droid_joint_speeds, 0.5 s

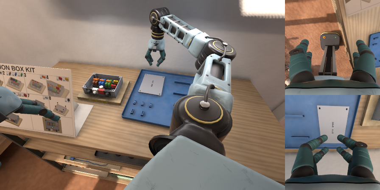R joints 86 93 -74 72 -93 100 139, 358 -648 171, 2 0 -100, 94 33 2, 22, tips 18 -19 131, 19 19 131, -19 19 131, -19 -19 131. L joints 115 7 -89 83 -66 96 -12, 409 -53 266, 0 0 -100, 0 -100 0, 112, tips 19 66 131, 19 -66 131, -19 -66 131, -19 66 131. Torso joints 690. Base. Head -59 45. Camera 95 -73 542, 36 -60 -71, -86 -51 0

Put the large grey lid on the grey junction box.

[0.02, -0.03, 0.00, -0.02, -0.02, 0.04, 0.02, 0.80, 0.000, 0.000, 0.000, 0.000, 0.000, 0.000, 0.000, 0.000, 0.000, 0.000, 0.000, 0.000, 0.00, 0.00, 0.00, 0.00, 0.00, 0.00, 0.00, 0.00, 0.000, 0.000, 0.000, 0.000, 0.000, 0.000, 0.000, 0.000, 0.000, 0.000, 0.000, 0.000, 0.000, 0.000, 0.000, 0.000, 0.00, 0.00]
